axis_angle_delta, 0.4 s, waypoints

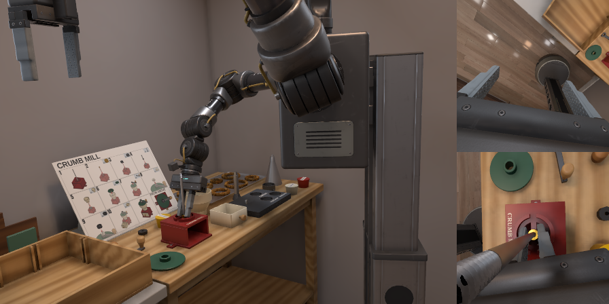R 476 -190 88, 11 46 -88, 97 -23 0, 17. L 462 429 546, 0 0 -100, 0 -100 0, 110. Base. Camera 57 1052 539, 20 -96 -20, -98 -19 -6

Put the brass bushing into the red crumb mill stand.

right position: 0.0 -0.1 -0.4; rotation: 0.27 -0.80 -0.54 0.2; gripper: 3.2
left position: 0.0 0.0 0.0
